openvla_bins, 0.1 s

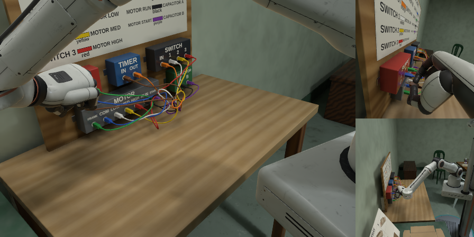R -271 -37 799, -9 45 89, 68 -62 39, 0, tips 25 51 154, 26 79 157, 9 65 88, -14 62 78, -32 60 71. Base. Camera 497, -4 -88 -48

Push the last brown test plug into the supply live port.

128 128 128 128 128 128 0 128 128 128 128 128 128 128 128 129 128 128 128 128 128 128 128 128 128
